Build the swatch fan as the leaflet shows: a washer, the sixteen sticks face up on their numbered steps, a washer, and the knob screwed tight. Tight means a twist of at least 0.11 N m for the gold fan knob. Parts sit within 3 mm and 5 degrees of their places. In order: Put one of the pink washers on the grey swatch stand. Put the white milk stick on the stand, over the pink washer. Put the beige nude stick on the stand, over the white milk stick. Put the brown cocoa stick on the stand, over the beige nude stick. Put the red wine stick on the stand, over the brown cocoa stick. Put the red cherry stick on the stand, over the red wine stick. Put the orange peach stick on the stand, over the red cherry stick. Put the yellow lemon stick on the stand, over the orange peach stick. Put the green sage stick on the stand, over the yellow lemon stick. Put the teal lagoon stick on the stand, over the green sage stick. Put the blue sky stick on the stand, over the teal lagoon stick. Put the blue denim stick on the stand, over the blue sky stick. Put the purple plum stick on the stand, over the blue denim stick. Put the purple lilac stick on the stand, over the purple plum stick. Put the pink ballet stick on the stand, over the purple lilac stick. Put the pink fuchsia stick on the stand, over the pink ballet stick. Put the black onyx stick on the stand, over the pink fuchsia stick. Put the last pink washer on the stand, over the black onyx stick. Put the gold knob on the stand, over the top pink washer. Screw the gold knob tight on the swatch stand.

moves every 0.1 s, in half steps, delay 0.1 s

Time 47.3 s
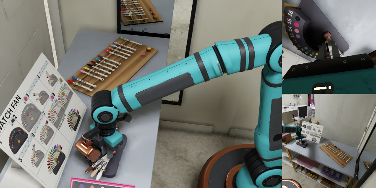C541 R478733436500600499574500433016

R501490501
R501478501
R501454501
R501428501
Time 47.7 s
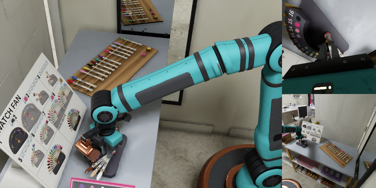C541 R478732436500600500574500433015

R501420516501500501503
R498434540500502500500
R495458575500506500500
R491480610500514500500
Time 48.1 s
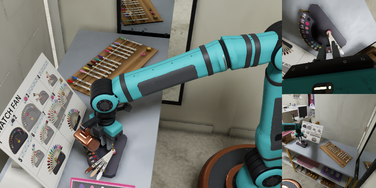C541 R478721438500600500574500433018

R490490634500522500500
R490496648500532500500
R489498651500542500500
R488498652503550500500
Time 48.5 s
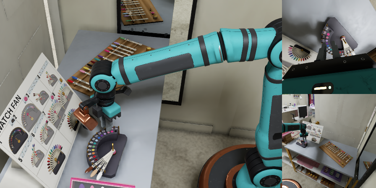C541 R476719458500600499566499425018

R489498651503554500500
R488498651503556499500
R489498652502558501500
R488498653502558501500
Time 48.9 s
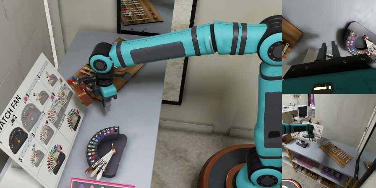C541 R473719484500600499541499409018

R488498653502558501500
R487498652502556501500
R488498650502556500500
R489498650502556500500
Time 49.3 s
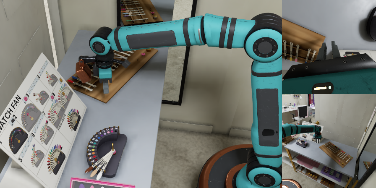C541 R471719510500600499509499400018

R489498650502558500500
R489498651502556500500
R488498652502554500500
R488498651502546500500
